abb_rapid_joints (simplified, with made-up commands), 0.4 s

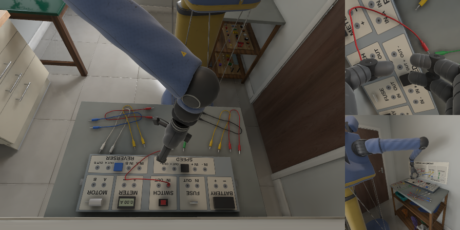R joints 93 49 -114 102 -74 -11 2, 743 -405 154, 5 -17 -98, -77 62 -15, 22, tips 0 -24 158, 15 20 160, -15 20 160. Torso joints 860. Base. Camera 961 -482 793, -49 17 -86, 21 97 8
MoveAbsJ [93.1,49.2,-114.3,101.6,-74.3,-11.2,1.7], v10, fine, tool0;
g_MoveTo 21.6;
Set_thumb [0.0,-23.9,158.3];
Set_index [15.2,20.3,160.1];
Set_middle [-15.2,20.1,159.8];
Set_torso [860.3];
Set_base [0.0,0.0,0.0];

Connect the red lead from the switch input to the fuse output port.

MoveAbsJ [90.5,52.0,-113.0,103.4,-73.4,-10.9,27.8], v150, fine, tool0;
g_MoveTo 19.6;
Set_thumb [0.0,-22.0,158.6];
Set_index [15.2,20.2,160.6];
Set_middle [-15.2,20.3,160.3];
Set_torso [858.2];
Set_base [0.0,-0.1,0.0];
